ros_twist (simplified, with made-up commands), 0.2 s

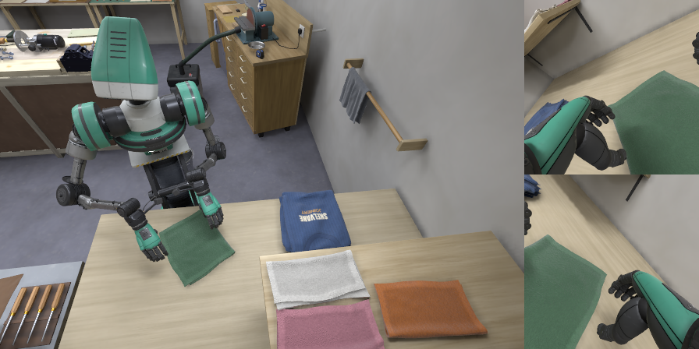R 494 -113 108, 3 8 -100, 98 17 5, 56, tips 14 11 124, 21 82 126, 4 82 125, -12 83 122, -27 85 110. L 456 106 112, 7 -7 -100, -98 -18 -5, 56, tips 15 -11 124, 21 -82 126, 4 -82 126, -13 -83 122, -27 -84 110. Base. Camera 1067 50 1126, -57 29 -77, 43 90 2

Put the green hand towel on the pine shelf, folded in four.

right_twist: {linear: {x: 0.003, y: 0.005, z: -0.009}, angular: {x: 0.00, y: 0.00, z: 0.00}}
right_gripper: {position: 0.056}
right_thumb: {thumb_x: 0.000, thumb_y: 0.000, thumb_z: 0.000}
right_index: {index_x: 0.000, index_y: 0.000, index_z: 0.000}
right_middle: {middle_x: 0.000, middle_y: 0.000, middle_z: 0.000}
right_ring: {ring_x: 0.000, ring_y: 0.000, ring_z: 0.000}
right_little: {little_x: 0.000, little_y: 0.000, little_z: 0.000}
left_twist: {linear: {x: 0.002, y: 0.003, z: -0.008}, angular: {x: 0.00, y: 0.00, z: 0.00}}
left_gripper: {position: 0.056}
left_thumb: {thumb_x: 0.000, thumb_y: 0.000, thumb_z: 0.000}
left_index: {index_x: 0.000, index_y: 0.000, index_z: 0.000}
left_middle: {middle_x: 0.000, middle_y: 0.000, middle_z: 0.000}
left_ring: {ring_x: 0.000, ring_y: 0.000, ring_z: 0.000}
left_little: {little_x: 0.000, little_y: 0.000, little_z: 0.000}
cmd_vel: {linear: {x: 0.000, y: 0.000}, angular: {z: 0.00}}
